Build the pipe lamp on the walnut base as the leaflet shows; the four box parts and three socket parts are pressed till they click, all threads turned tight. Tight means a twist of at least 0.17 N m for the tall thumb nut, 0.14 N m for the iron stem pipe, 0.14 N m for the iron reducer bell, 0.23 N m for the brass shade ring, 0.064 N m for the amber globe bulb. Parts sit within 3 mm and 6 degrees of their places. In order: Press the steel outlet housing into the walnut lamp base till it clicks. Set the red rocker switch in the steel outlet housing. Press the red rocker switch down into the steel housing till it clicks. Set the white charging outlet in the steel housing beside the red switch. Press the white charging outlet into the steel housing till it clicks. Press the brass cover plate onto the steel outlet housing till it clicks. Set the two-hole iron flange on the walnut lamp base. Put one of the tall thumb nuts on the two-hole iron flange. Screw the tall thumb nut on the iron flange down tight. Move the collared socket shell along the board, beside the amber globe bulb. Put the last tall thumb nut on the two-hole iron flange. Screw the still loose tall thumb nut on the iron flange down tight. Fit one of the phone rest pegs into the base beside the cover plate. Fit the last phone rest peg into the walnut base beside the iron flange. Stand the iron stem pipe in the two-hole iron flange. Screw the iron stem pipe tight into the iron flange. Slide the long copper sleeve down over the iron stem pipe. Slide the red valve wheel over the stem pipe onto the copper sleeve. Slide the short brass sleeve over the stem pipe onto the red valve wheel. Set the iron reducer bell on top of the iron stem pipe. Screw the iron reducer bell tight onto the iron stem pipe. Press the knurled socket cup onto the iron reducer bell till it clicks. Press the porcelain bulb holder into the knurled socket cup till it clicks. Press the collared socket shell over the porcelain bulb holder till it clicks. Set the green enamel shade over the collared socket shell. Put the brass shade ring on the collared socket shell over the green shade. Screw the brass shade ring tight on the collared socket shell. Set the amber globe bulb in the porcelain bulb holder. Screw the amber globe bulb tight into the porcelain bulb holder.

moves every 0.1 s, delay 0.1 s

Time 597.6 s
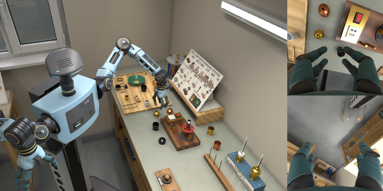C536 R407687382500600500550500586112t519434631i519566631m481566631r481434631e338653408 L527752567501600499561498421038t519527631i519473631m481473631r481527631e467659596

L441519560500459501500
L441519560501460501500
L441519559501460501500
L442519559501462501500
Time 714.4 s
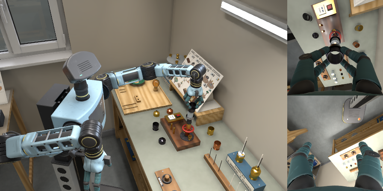C536 R462687380500600500519500598112t519434631i519566631m481566631r481434631e388653383 L572716521500600500600500507024t519520630i519480631m481480631r481520630e509683559

hold
hold
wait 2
L498500502
L498500503
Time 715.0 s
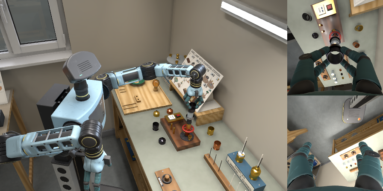C536 R462687380500600500519500598112t519434631i519566631m481566631r481434631e388653383 L572716521500600500600500507024t519520630i519480631m481480630r481520630e509683559

hold
hold
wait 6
L498502504
L498505508
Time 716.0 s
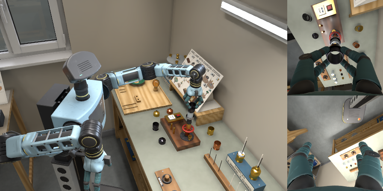C536 R462687380500600500519500598112t519434631i519566631m481566631r481434631e388653383 L572716522500600500600500507024t519520630i519480631m481480630r481520630e509683560

L498507508
L498507506
L499505502
hold
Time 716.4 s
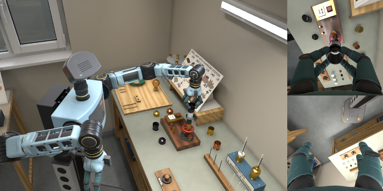C536 R462687380500600500519500598112t519434631i519566631m481566631r481434631e388653383 L571719524500600500600500507024t519520630i519480631m481480630r481520630e508684562

hold
hold
hold
hold
